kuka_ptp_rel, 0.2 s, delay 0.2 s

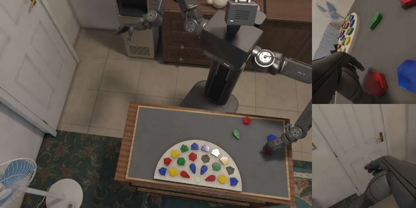R joints 30 139 -21 140 -117 63 -8, 395 -458 468, 84 -10 -53, -15 -99 -6, 81, tips 13 -10 103, 18 89 104, 3 90 105, -11 90 102, -24 88 86. L joints 79 107 -122 101 144 -24 -107, 300 513 53, 19 18 -97, -69 73 0, 40, tips 12 -3 105, 12 -75 105, 5 -37 62, -9 -34 55, -18 -33 50. Torso joints 768. Base. Camera 962 266 1570, -30 -28 -91, -60 80 -5

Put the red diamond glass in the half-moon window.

R: PTP_REL {A1 0.05, A2 0.00, A3 -0.06, A4 0.01, A5 -0.01, A6 -0.02, A7 -0.02}
L: PTP_REL {A1 2.48, A2 -1.00, A3 -3.61, A4 -1.26, A5 2.32, A6 0.63, A7 -2.67}
L: GRIP(32.6)
L: SET_thumb({thumb_x 0.0, thumb_y -1.1, thumb_z 0.0})
L: SET_index({index_x 0.0, index_y 2.3, index_z 0.0})
